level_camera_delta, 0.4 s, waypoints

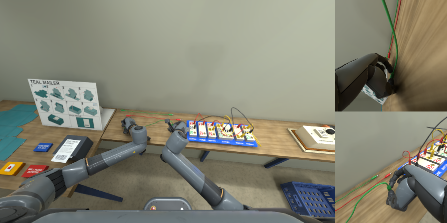R 30 561 385, -48 70 53, 83 16 54, 0, tips 17 32 108, 24 53 110, 6 45 63, -14 43 56. L -281 617 410, -73 68 6, 10 20 -98, 5, tips 17 -32 107, 25 -63 109, 6 -44 75, -13 -40 67. Base. Head 0 48. Camera 623, 0 74 67, 100 0 0

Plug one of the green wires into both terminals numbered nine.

R499500500500500500499t505514494i499486490m500500499r500500500 L500505498499500500495t500498500i500505500m500501500r500500500 B500500500
